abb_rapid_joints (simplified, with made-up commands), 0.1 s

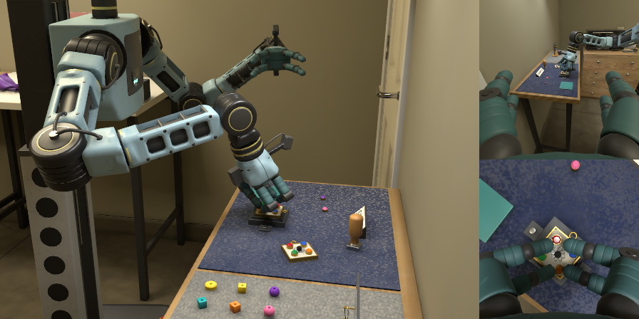R joints -8 63 12 116 -109 81 -100, 446 -374 23, 33 18 -93, 48 -88 0, 9, tips 19 -13 109, 19 12 109, -19 12 109, -19 -12 109. L joints 30 19 -2 98 -74 88 -145, 482 89 227, -1 -100 -7, -100 2 -4, 112, tips 19 66 131, 19 -66 131, -19 -66 131, -19 66 131. Torso joints 654. Camera 389 -1342 467, -1 94 -33, 100 1 0
T_ROB_R: MoveAbsJ [-8.4,63.4,11.8,116.2,-109.3,81.5,-99.6], v10, fine, tool0;
T_ROB_R: g_MoveTo 9.1;
T_ROB_R: Set_thumb [18.5,-13.2,109.0];
T_ROB_R: Set_index [18.6,12.1,108.8];
T_ROB_R: Set_middle [-18.6,12.4,108.8];
T_ROB_R: Set_ring [-18.6,-12.4,108.8];
T_ROB_L: MoveAbsJ [30.3,19.2,-2.1,98.3,-74.0,88.4,-144.8], v10, fine, tool0;
T_ROB_L: g_MoveTo 111.7;
T_ROB_L: Set_thumb [18.6,66.1,131.0];
T_ROB_L: Set_index [18.6,-66.2,131.0];
T_ROB_L: Set_middle [-18.6,-66.2,131.0];
T_ROB_L: Set_ring [-18.6,66.2,131.0];
Set_torso [654.3];

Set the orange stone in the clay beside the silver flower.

T_ROB_R: MoveAbsJ [-7.9,64.0,12.5,116.5,-108.4,82.3,-99.4], v30, fine, tool0;
T_ROB_R: g_MoveTo 13.6;
T_ROB_R: Set_thumb [18.5,-15.3,109.2];
T_ROB_R: Set_index [18.6,15.2,108.8];
T_ROB_R: Set_middle [-18.6,14.7,108.7];
T_ROB_R: Set_ring [-18.6,-15.0,109.4];
